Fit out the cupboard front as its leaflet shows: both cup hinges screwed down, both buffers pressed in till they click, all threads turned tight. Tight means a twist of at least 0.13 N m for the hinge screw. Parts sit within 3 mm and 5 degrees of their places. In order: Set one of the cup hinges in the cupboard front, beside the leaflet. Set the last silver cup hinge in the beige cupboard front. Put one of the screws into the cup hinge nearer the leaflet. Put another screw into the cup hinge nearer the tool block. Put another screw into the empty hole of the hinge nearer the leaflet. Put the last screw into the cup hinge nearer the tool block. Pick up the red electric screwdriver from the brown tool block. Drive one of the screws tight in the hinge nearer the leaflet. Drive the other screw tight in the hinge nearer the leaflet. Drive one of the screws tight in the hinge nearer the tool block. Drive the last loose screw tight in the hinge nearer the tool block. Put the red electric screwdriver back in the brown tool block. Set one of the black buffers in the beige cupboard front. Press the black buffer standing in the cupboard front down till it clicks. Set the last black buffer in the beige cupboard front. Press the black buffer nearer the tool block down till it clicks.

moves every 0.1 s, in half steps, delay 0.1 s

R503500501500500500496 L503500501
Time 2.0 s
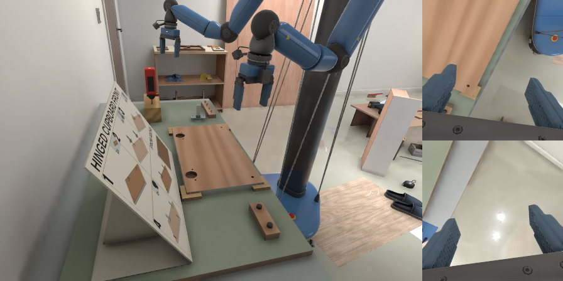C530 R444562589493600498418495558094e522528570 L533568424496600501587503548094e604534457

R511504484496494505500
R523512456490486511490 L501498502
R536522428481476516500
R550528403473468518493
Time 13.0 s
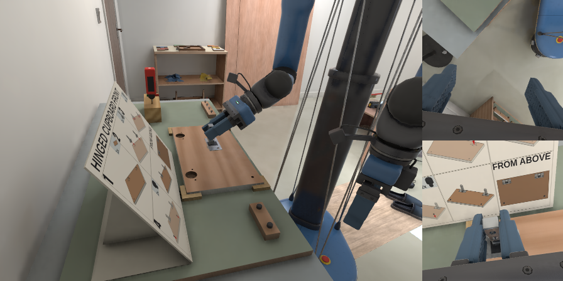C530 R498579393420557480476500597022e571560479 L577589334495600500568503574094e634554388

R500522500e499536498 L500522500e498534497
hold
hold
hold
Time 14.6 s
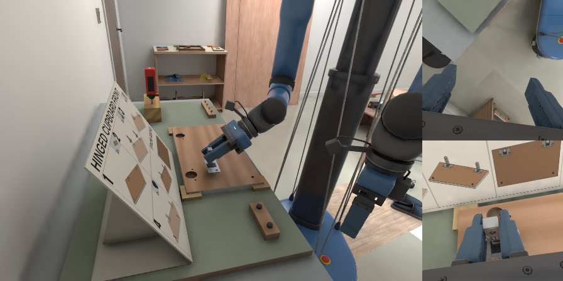C530 R498596393420557481476500597022e572564480 L577593334496600500568503574094e634558388

hold
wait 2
R499498498
hold
hold
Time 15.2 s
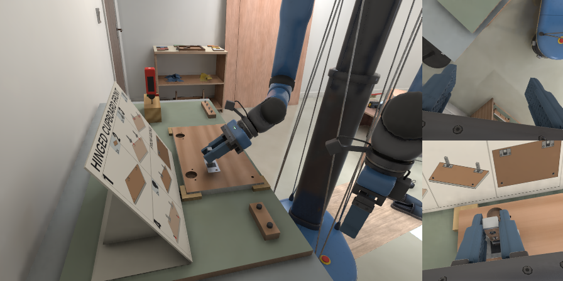C530 R498596393420557481476500597022e571564479 L577593334496600500568503574094e634558388

hold
R476502495
R452504489
R439506487
R436508486498500501500
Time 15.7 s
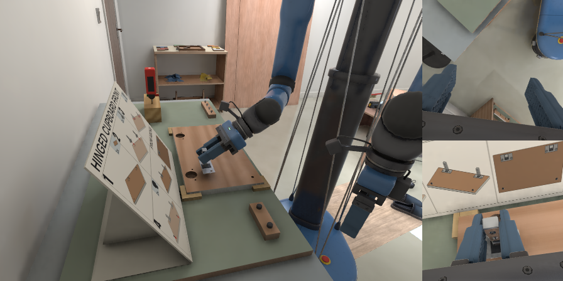C530 R491597391420557481476500597022e570565474 L577592334495600500568503574094e634558388

R457514490
R482518497
R497520499500498500500
R501520502
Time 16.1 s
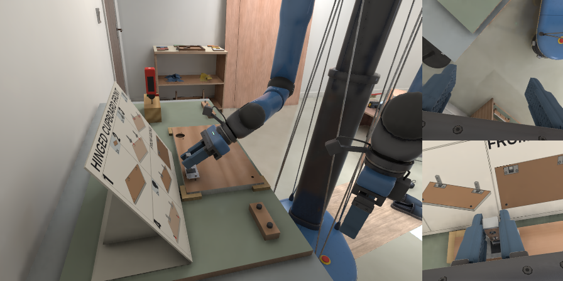C530 R483601389420557480476500597022e568565471 L577593334496600500568503574094e634558388

R501514502
hold
hold
R500502500500500500521
hold
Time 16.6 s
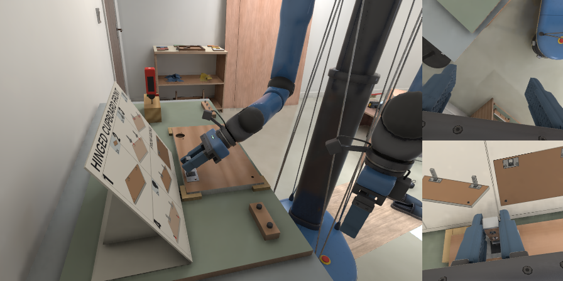C530 R483602389420557479475501597022e569565471 L577593334495600500568503574094e634558388

hold
hold
hold
hold
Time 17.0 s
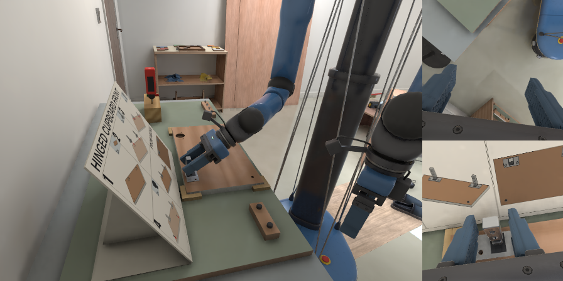C530 R483603389420557479475501597043e569565471 L577593334495600500568503574094e634558388

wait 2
R514474504
R527446510501500502503
R522424517506496510500
R506416526513492522500
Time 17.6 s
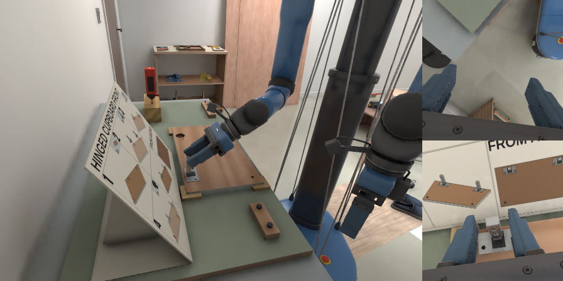C530 R487592391419555479474498597043e570565475 L577593334496600500568503574094e634558388

R470430543526484545500
R436450556543476565500
R422460565556474571500
R420460566566476568500
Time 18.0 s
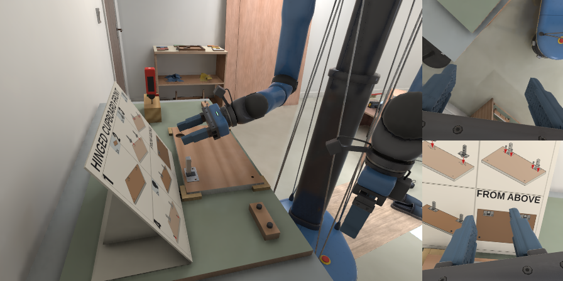C530 R475579403405523477469457585046e576564482 L577593334495600500568503574094e634558388

R421462567572480562500
R420462568572482555503
R420468568556482539500
R418472569536482521504
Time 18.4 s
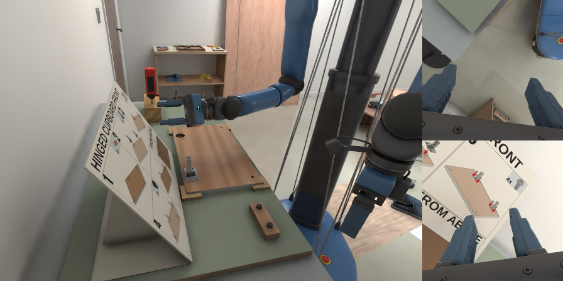C530 R457571417406497467485414549046e581564478 L577593334495600500568503574094e634558388

R414470571532482516500
R414468574541480518505
R418478569561478517500
R426492564584478516500
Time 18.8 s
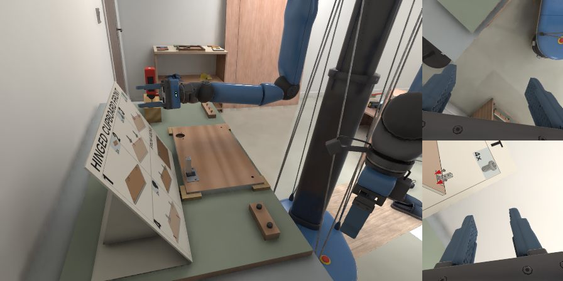C530 R438564433413499451493401514051e569565471 L577593334495600500568503574094e634558388

R436516561594478510500
R443536557593476501500
R449548556589476489500
R455556557584476481500
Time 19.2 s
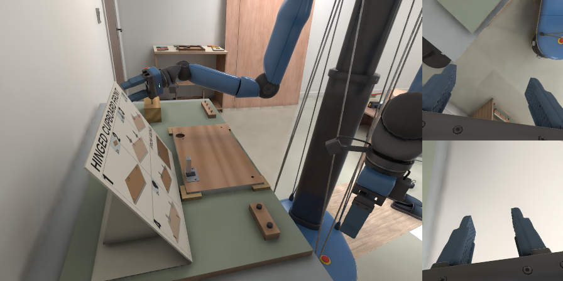C530 R425571446422535447499416445051e549563472 L577593334495600500568503574094e634558388

R460550563580476474503
R465534571578476468500
R470516578575478463500
R475504584570482457500
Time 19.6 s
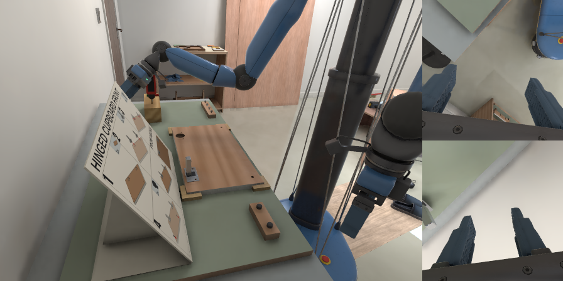C530 R417579462444577469500462407053e527555474 L577593334495600500568503574094e634558388

R479510579559486451500
R484528567548490448500
R490542546532494460500
R492548518514498480500
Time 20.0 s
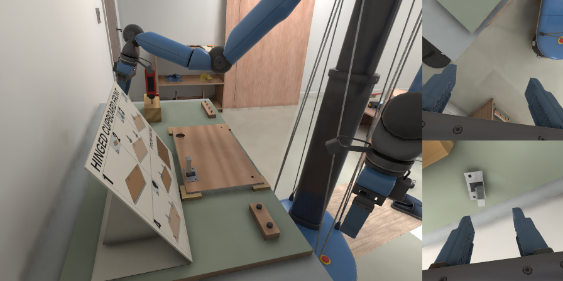C530 R413585477476597498501498400054e506540474 L577593334495600500568503574094e634558388

R498538504503500494500
R502514499502500499500
R502502499
hold
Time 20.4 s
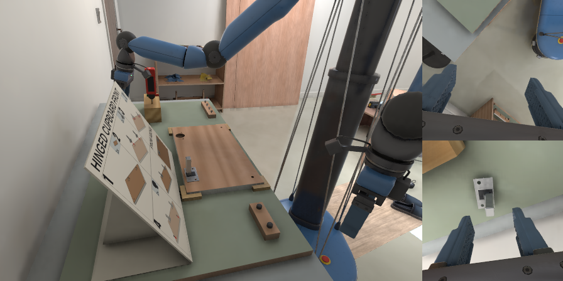C530 R412589478479598500502500400054e504538474 L577593334495600500568503574094e634558388

hold
hold
hold
R500500500
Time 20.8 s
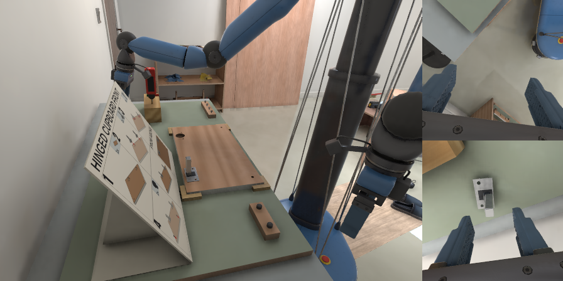C530 R412590478479598500502500400054e504538474 L577593334496600500568503574094e634558388

hold
hold
R493524504498508501494
R488550507498516501486
R488558507501516502500
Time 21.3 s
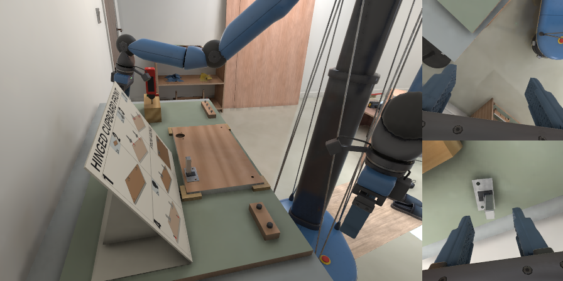C530 R411595478479598500495499400054e503537474 L577593334495600500568503574094e634558388

R489552504501510502481
R491542501500504500500
R494532501499502498500
R498516501
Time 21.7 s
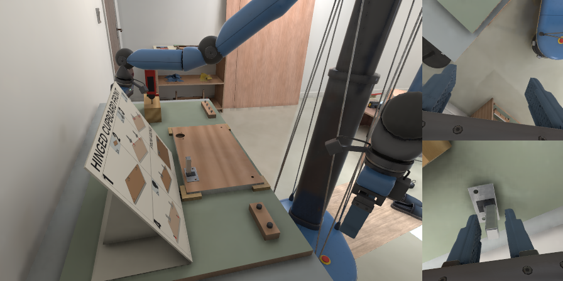C530 R409606479479598501490500400035e499533474 L577593334496600500568503574094e634558388

hold
hold
R500500500500500500466
hold
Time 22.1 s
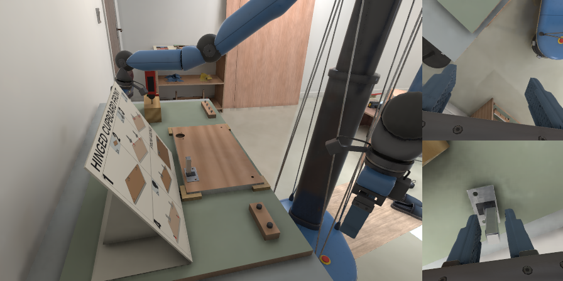C530 R409606479479598501490499400035e499533474 L577593334496600500568503574094e634558388

hold
hold
hold
hold
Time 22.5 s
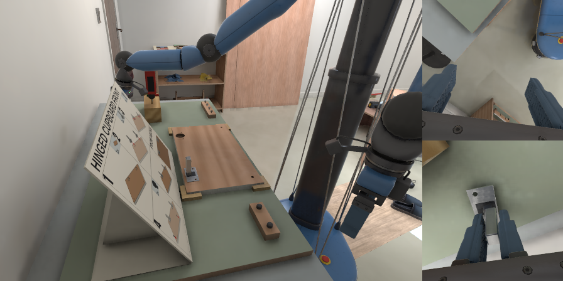C530 R409606479479598501490499400018e499533474 L577593334496600500568503574094e634558388

hold
hold
R500476500501500502500
R500456500
R503454501
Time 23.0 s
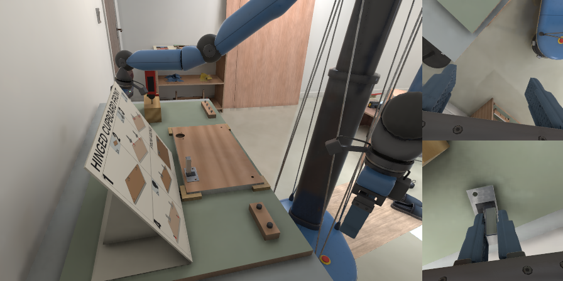C530 R408603479479598502490500400018e501535474 L577593334496600500568503574094e634558388

R503460501
R500476500499500498500
hold
hold
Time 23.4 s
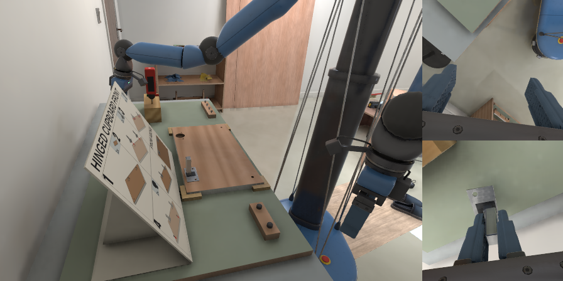C530 R409596479479598501490499400018e501535474 L577593334495600500568503574094e634558388

hold
R500496500
R500488500e500492500 L501492502e500492500
R501476502e502478499 L501476502e500478500
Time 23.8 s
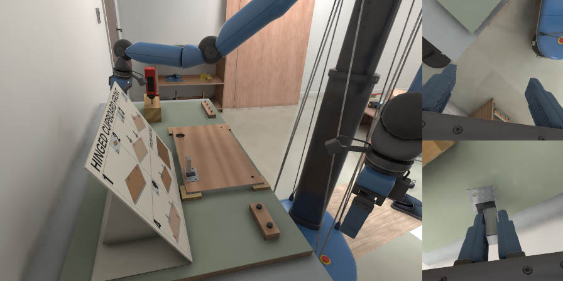C530 R409596479479598501490499400018e501534474 L577592334496600500568503574094e634558388

R503462501e502466499 L502462499e500464500
R503452501e502460499 L502452499e499458498
R500448500e500458500 L500450500e499458498
R500454500e500460500 L500454500e499460498
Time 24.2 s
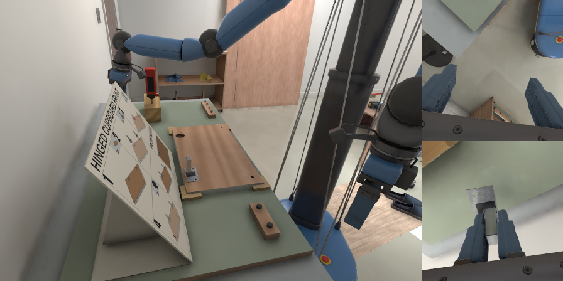C530 R409587479479598501490499400018e501526474 L577583334496600500568503574094e634549387

R500460500e500462500 L500460500e500460500
R500462500e500462500 L500462500e500460500
R500460500e500460500 L500462500e500460500
R500458500e500460500 L501460502e500460500
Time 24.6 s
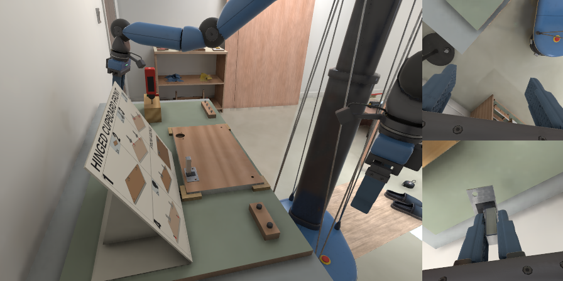C530 R409578479479598501490499400018e501517474 L577574334496600500568503574094e634540387

R502466499e500460500 L501466502e501462502
R502480499e500466500 L502480499e504468502
R500492500 L502494499
hold
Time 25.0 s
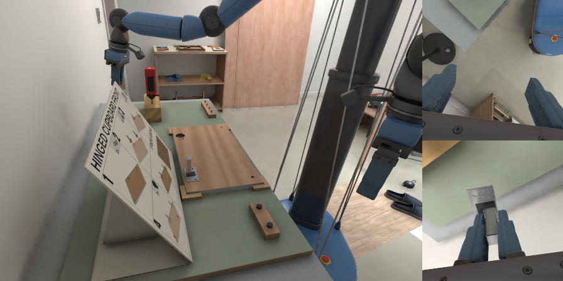C530 R409572479479598501490499400018e501510474 L577568334495600500568503574094e634534388

hold
R500498500
hold
R511504496501508502500
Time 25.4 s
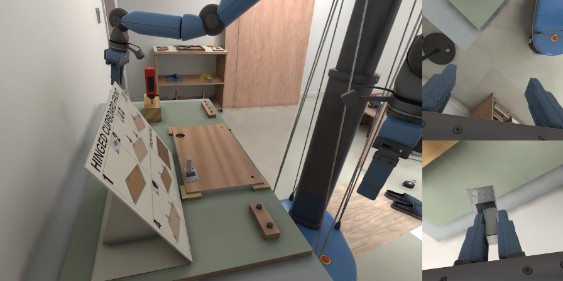C530 R409572479479598501490499400018e501510474 L577568334496600500568503574094e634534388

R536516486499522505500
R561532473496538505500
R585546464496554500500
R601550459495562499500
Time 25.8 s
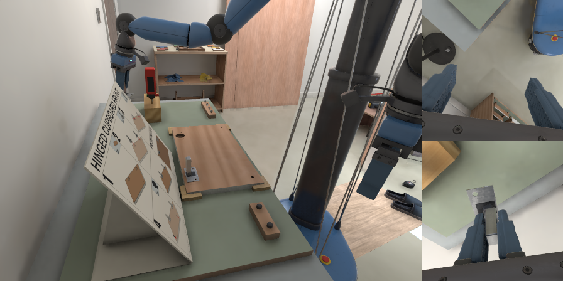C530 R418577475477597504469497405018e514523470 L577568334496600500568503574094e634534388

R608550459494566497500
R612548462495568496500
R616544464498566497500
R614542465501564497500
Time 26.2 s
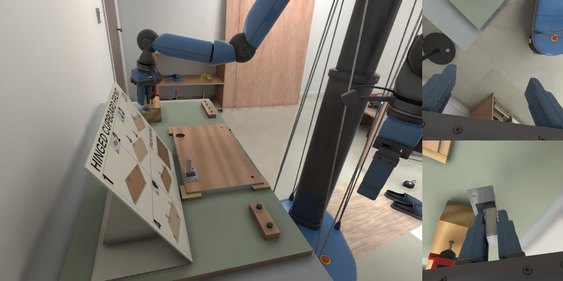C530 R443588466483598511426495433018e535534467 L577568334496600500568503574094e634534388

R611540465502562496500
R598534470504552495500
R573526478504538495500
R543516486502524496500
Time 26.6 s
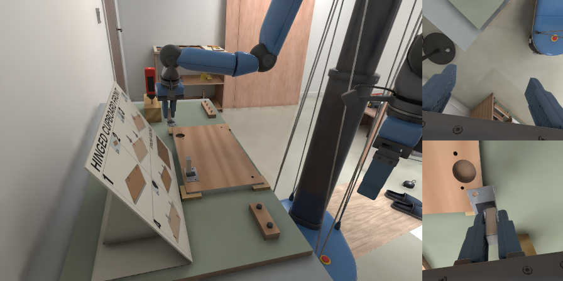C530 R466596459492598519405499469018e549538466 L577568334496600500568503574094e634534388

R518506494
R503500501500502500500
hold
hold
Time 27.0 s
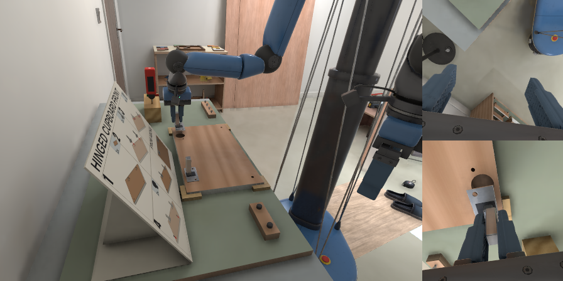C530 R470598458494598520403500476018e550539466 L577568334496600500568503574094e634534388

R504504479
R509512460
R507516468
R504520486
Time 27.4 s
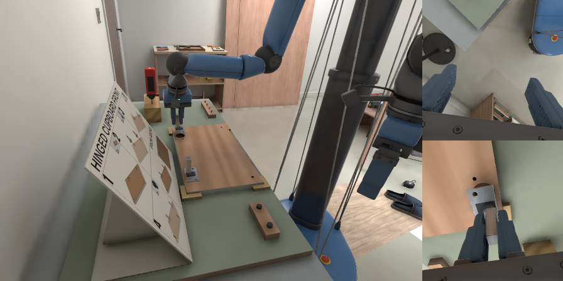C530 R471600453494598521403500476018e550539465 L577568334496600500568503574094e634534388

R501522497497500499500
R500520500
R500512500
hold
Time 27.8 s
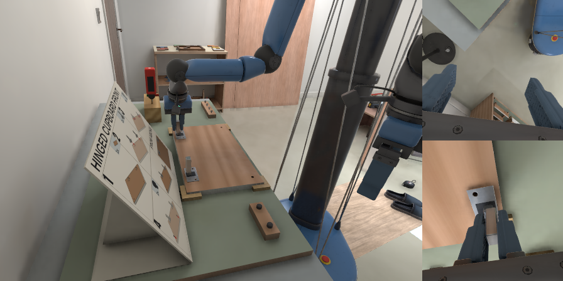C530 R471604452495598520403500476018e550538464 L577568334496600500568503574094e634534388

hold
R500502500500500500525
hold
hold
hold
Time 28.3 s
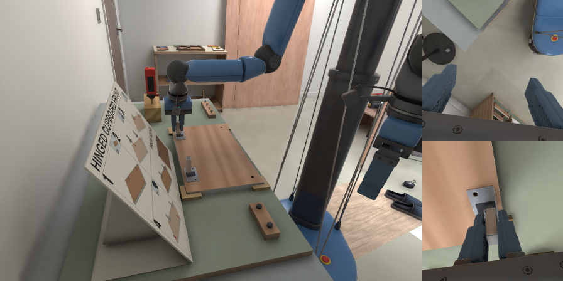C530 R471604452495598520403499476018e550538465 L577568334495600500568503574094e634534388

hold
hold
hold
hold
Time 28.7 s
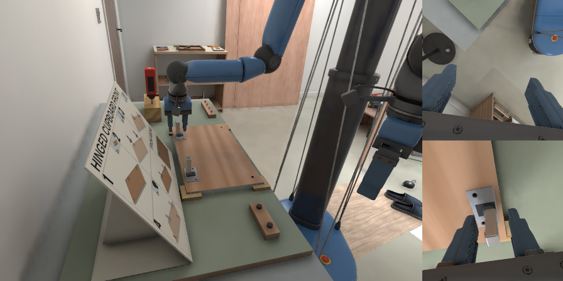C530 R471605452495598520403499476043e550538464 L577568334495600500568503574094e634534388

hold
hold
R501498502
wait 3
R502472496
R503440494
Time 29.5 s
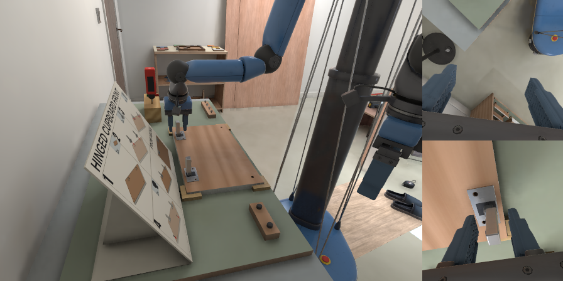C530 R471602451495598520403499476043e550539465 L577568334496600500568503574094e634534388

R505418497
R511416510500498500497
R530452547496494498500
R549496587491490493500
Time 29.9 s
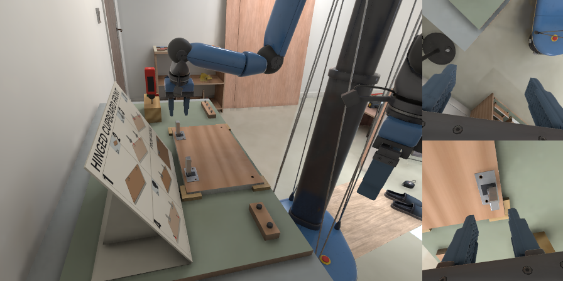C530 R474587455494598518403499474041e554539466 L577568334496600500568503574094e634534388

R558516607491490493496
R558522610491494493494
R557522605491498493500
R557522605492502495496
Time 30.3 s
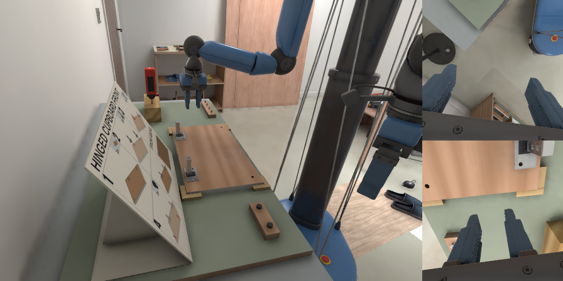C530 R487591479499599510405502469034e567541471 L577568335495600500568503574094e634534388

R557522605491504496500
R557522605490506499497
R553524601491508501500
R547528591493508500500
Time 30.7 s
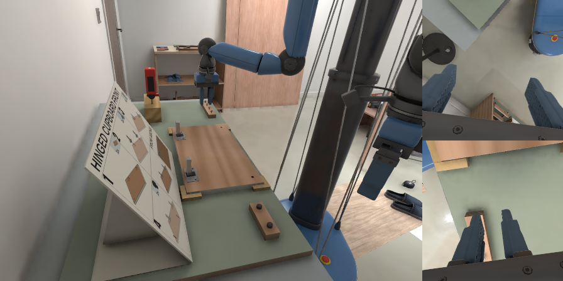C530 R499596502500600502404500473027e573540469 L577568334495600500568503574094e634534388

R531536561497506499500
R515538529500502500500
R506526510
hold
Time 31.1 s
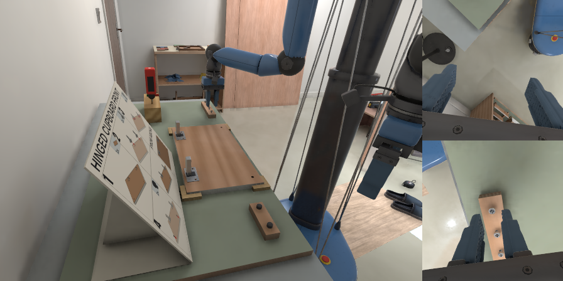C530 R504603511500600500403500475027e572540468 L577568334495600500568503574094e634534388

R498500501500502500500
hold
R500502500500500500495
R499514503
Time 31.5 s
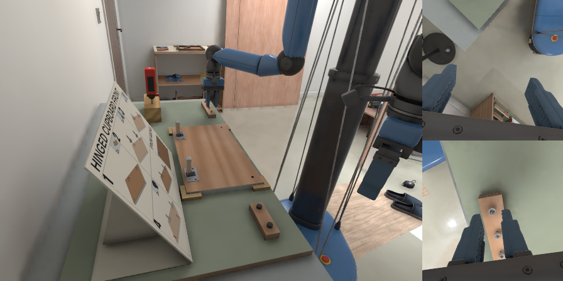C530 R504603511500600500403500476027e572540468 L577568334495600500568503574094e634534388

R498526504500500500494
R499528503
R500524500
R500512500
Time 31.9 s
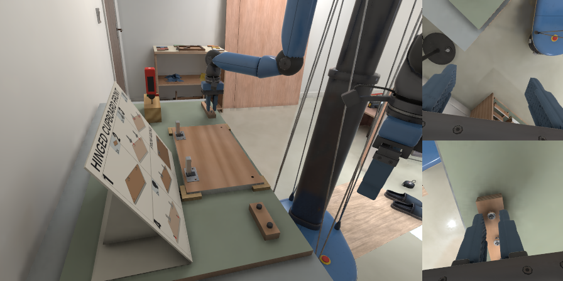C530 R504609511500600500403500476021e571540469 L577568334496600500568503574094e634534388

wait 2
R500500500500500500480
hold
R500500500
hold
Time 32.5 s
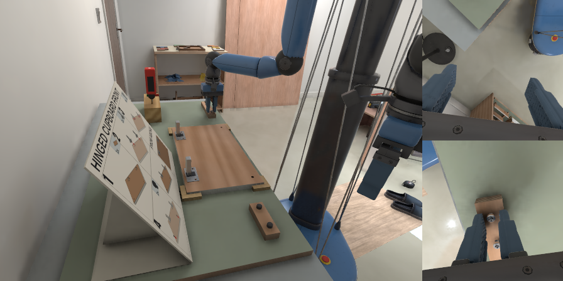C530 R503610511500600500403500476014e571541469 L577568334496600500568503574094e634534388

hold
hold
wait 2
R500486500
R502470499
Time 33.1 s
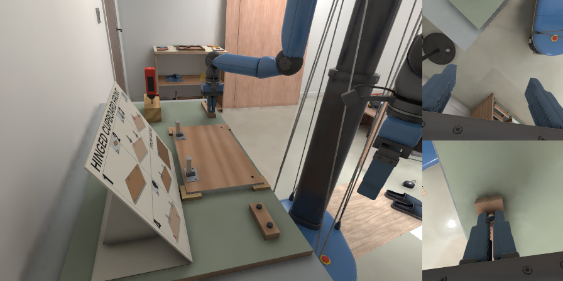C530 R503609511500600500403500476010e571540469 L577568334496600500568503574094e634534388

R500454493
R496448477
R485470439499498498500
R480500403498494497500
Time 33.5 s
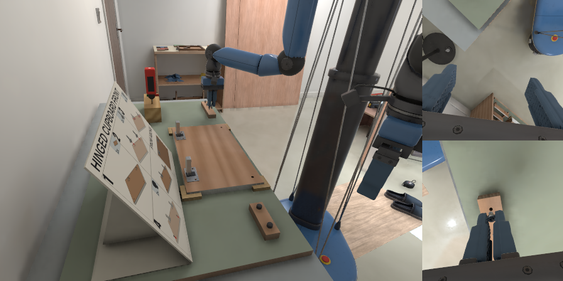C530 R503600507500600500403500476010e573540468 L577568334495600500568503574094e634534388

R479514385500492496500
R477516381498492497500
R477512381499492498500
R478508380500494500500
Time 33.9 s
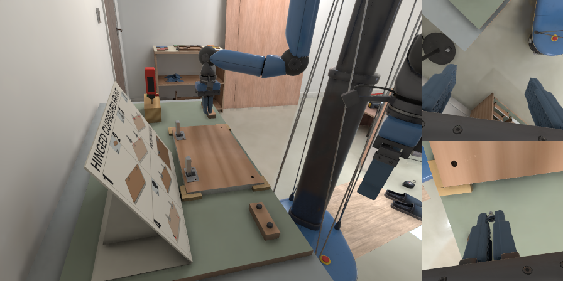C530 R498602482503600500405503470010e575540470 L577568334496600500568503574094e634534388

R480504379498494501500
R481502381498494504500
R482500378498496504500
R482500378498498504500
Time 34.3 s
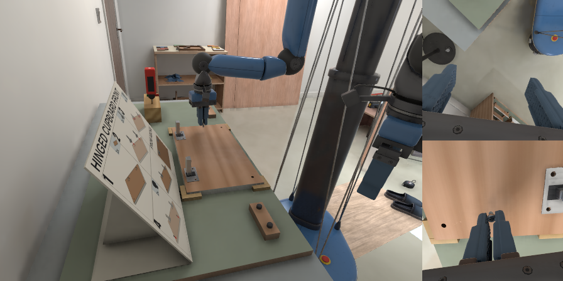C530 R494603456502600501406502466010e570541471 L577568334496600500568503574094e634534388

R482500378498502504500
R482498378498504501500
R482494378498508501500
R484492379497510502500
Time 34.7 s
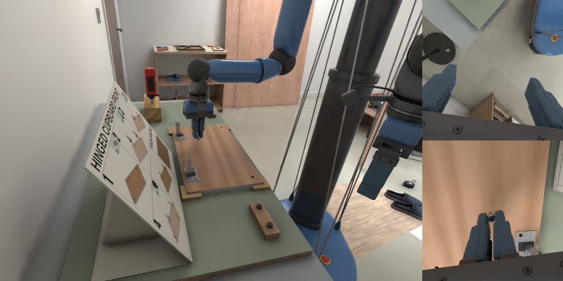C530 R490603429500600501406500467010e559540465 L577568334496600500568503574094e634534388

R486494385498510501500
R487500396497512499500
R492516428497508499500
R498528462498504501500
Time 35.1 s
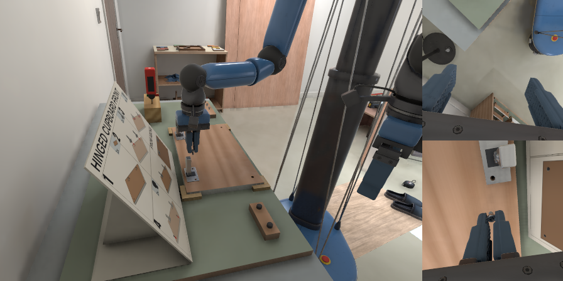C530 R487602405500600500403500475010e549537455 L577568334496600500568503574094e634534388

R500520484
hold
hold
hold
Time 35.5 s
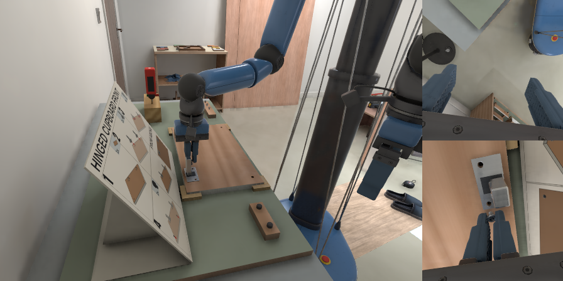C530 R487606402499600500403499476010e548537453 L577568334496600500568503574094e634534388

R502502492
R504504486
R502502487
R501502490
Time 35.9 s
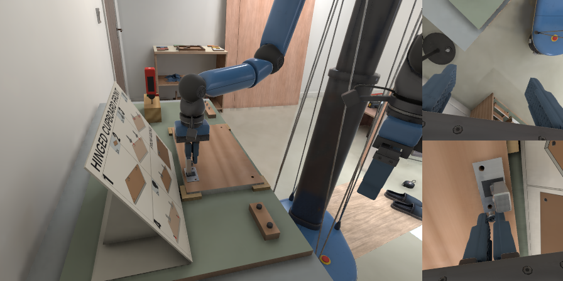C530 R488607400499600500403499476010e548536452 L577568334496600500568503574094e634534388

R501504495
R500504500
R501506502
R500508500
